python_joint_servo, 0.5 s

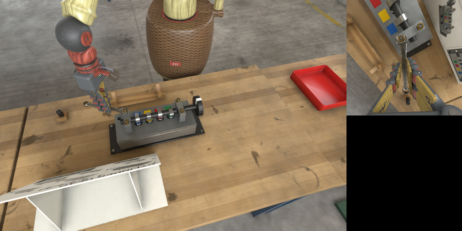R joints 19 23 31 81 0 44 78, 622 -199 148, 1 -1 -100, 99 -11 1, 13. Torso joints 255. Base. Camera 1026 107 705, -57 -8 -82, -14 99 -1
arm.servo_j([0.325, 0.401, 0.538, 1.414, -0.007, 0.773, 1.359])
arm.gripper.move(0.013)
torso.move(0.255)
base.move(0.000, 0.000, 0.000)

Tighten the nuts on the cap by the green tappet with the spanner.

arm.servo_j([0.334, 0.425, 0.528, 1.387, -0.012, 0.792, 1.312])
arm.gripper.move(0.000)
